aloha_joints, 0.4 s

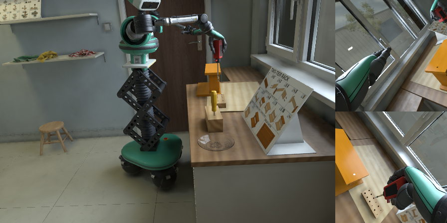R joints 118 67 -111 102 98 -53 4, 533 -258 1065, -2 2 -100, 87 50 -1, 31, tips -7 23 120, 22 64 124, 6 74 125, -11 81 121, -27 69 110. L joints 36 112 -52 118 30 24 57, 462 342 1079, 54 -33 -78, -61 48 -63, 29, tips 55 -104 74, 27 -144 97, 4 -153 102, -18 -145 97, -40 -123 85. Torso joints 294. Base. Camera 519 -1814 1291, -19 92 -36, 98 17 -9
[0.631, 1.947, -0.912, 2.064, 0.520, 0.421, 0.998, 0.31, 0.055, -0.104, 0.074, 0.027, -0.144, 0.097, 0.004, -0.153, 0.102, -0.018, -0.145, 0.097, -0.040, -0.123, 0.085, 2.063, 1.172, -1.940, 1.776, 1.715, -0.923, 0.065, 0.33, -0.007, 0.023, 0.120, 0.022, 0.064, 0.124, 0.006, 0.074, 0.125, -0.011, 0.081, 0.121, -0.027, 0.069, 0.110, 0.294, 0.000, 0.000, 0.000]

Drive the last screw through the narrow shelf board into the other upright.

[0.631, 1.948, -0.911, 2.063, 0.520, 0.422, 0.999, 0.31, 0.056, -0.105, 0.074, 0.026, -0.144, 0.097, 0.004, -0.153, 0.102, -0.018, -0.145, 0.098, -0.040, -0.122, 0.086, 2.172, 1.048, -1.914, 1.881, 1.752, -0.981, 0.215, 0.17, 0.011, 0.069, 0.102, 0.020, 0.044, 0.116, 0.004, 0.057, 0.120, -0.011, 0.072, 0.121, -0.027, 0.069, 0.110, 0.294, 0.000, 0.000, 0.000]
